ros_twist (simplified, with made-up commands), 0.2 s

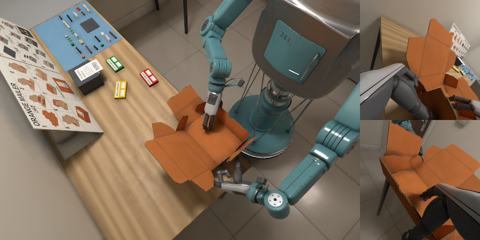R 444 -54 22, -9 10 -99, 93 37 -5, 96, tips 16 -8 122, 21 106 124, 4 106 125. L 573 121 69, -42 -86 -28, -86 28 42, 72, tips 13 13 123, 21 -42 64, 4 -106 125. Base. Camera 801 225 892, -24 -38 -89, -77 63 -6

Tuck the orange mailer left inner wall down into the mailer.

right_twist: {linear: {x: 0.000, y: 0.000, z: 0.000}, angular: {x: 0.00, y: 0.00, z: 0.00}}
right_gripper: {position: 0.096}
right_thumb: {thumb_x: 0.000, thumb_y: 0.000, thumb_z: 0.000}
right_index: {index_x: 0.000, index_y: 0.000, index_z: 0.000}
right_middle: {middle_x: 0.000, middle_y: 0.000, middle_z: 0.000}
left_twist: {linear: {x: -0.068, y: -0.012, z: 0.017}, angular: {x: -0.30, y: -0.23, z: 0.32}}
left_gripper: {position: 0.071}
left_thumb: {thumb_x: 0.000, thumb_y: 0.000, thumb_z: 0.000}
left_index: {index_x: 0.000, index_y: 0.000, index_z: 0.000}
left_middle: {middle_x: 0.000, middle_y: 0.000, middle_z: 0.000}
cmd_vel: {linear: {x: 0.000, y: 0.000}, angular: {z: 0.00}}
